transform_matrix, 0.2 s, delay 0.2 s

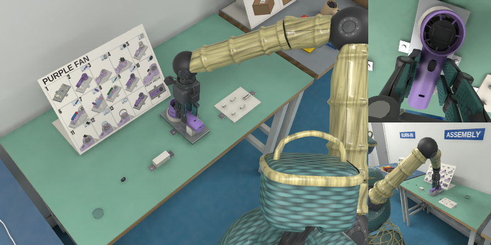R 677 -75 75, -2 0 -100, 25 -97 0, 37. Base. Camera -123 335 1189, 54 -27 -79, -44 -90 0
matrix: 0.967 0.254 -0.023 0.677 0.254 -0.967 -0.003 -0.075 -0.023 -0.003 -1.000 0.075; gripper: 0.037
base: 0.000 0.000 0.000

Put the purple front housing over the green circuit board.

matrix: 0.967 0.255 -0.006 0.676 0.254 -0.967 -0.008 -0.075 -0.007 0.006 -1.000 0.073; gripper: 0.030
